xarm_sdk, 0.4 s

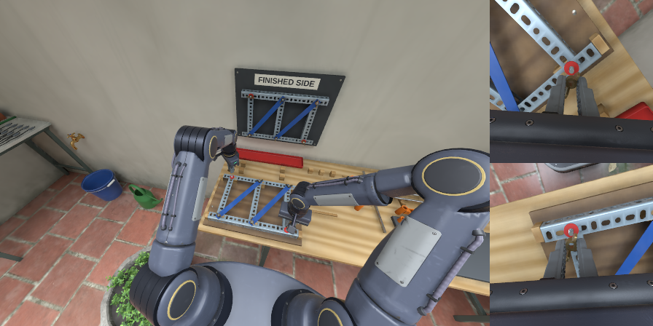R 364 -112 918, 0 0 -100, 16 99 0, 14. L 607 205 918, 0 0 -100, 74 68 0, 14. Base. Camera 52 16 1593, 67 14 -73, 20 -98 0
right.set_servo_cartesian([364.5, -112.2, 918.2, -179.7, 0.0, 171.0])
right.set_gripper_position(108)
left.set_servo_cartesian([607.1, 205.4, 917.9, -179.8, -0.1, 132.5])
left.set_gripper_position(108)
base.move(0.0, 0.0, 0.0)

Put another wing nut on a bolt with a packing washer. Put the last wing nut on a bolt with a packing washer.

right.set_servo_cartesian([363.5, -112.0, 906.4, -179.8, 0.1, 171.0])
right.set_gripper_position(0)
left.set_servo_cartesian([607.4, 205.3, 905.7, -179.9, 0.1, 132.5])
left.set_gripper_position(0)
base.move(0.1, -0.2, 0.0)
